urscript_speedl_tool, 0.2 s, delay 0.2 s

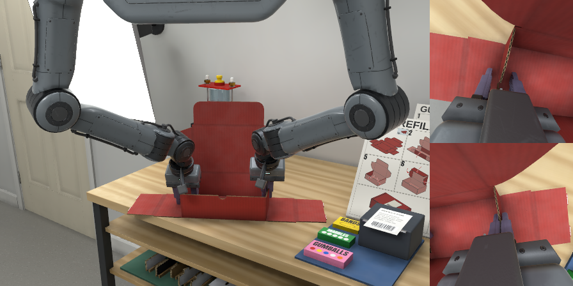R 141 540 1225, 5 90 43, 99 0 -12, 6. L -94 566 1244, 6 92 39, 99 0 -13, 40. Base. Camera 588, -1 30 95, 100 2 0

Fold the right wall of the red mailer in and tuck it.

speedl(in_tool([0.000, 0.000, 0.000, 0.00, 0.00, 0.00]), a=5) # right
rq_move(255) # right
speedl(in_tool([0.004, -0.002, -0.003, 0.01, -0.01, 0.01]), a=5) # left
rq_move(189) # left
set_base([0.000, 0.000, 0.00])
